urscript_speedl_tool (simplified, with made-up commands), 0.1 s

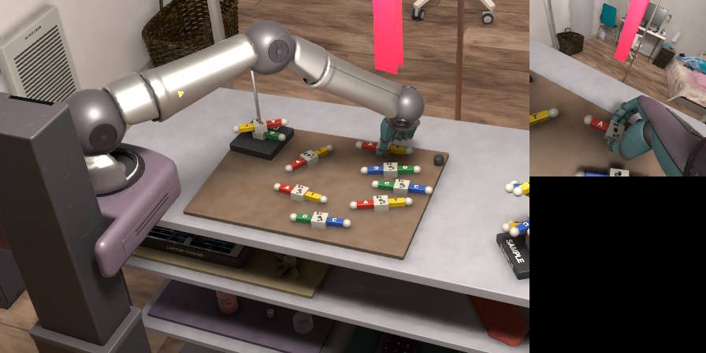R 148 1134 1571, -29 95 11, 35 0 94, 26, tips 15 26 124, 24 67 125, 6 68 125, -10 40 62, -21 40 56. Base. Camera 1176, -7 60 79, 99 12 0

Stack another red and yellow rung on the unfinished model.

speedl(in_tool([0.174, 0.016, -0.118, 0.14, 0.00, -0.44]), a=5)
rq_move(225)
set_thumb([0.000, 0.000, 0.000])
set_index([0.000, 0.000, 0.000])
set_middle([0.000, 0.000, 0.000])
set_ring([0.000, 0.000, -0.011])
set_little([-0.006, -0.005, -0.011])
set_base([0.000, 0.000, 0.00])
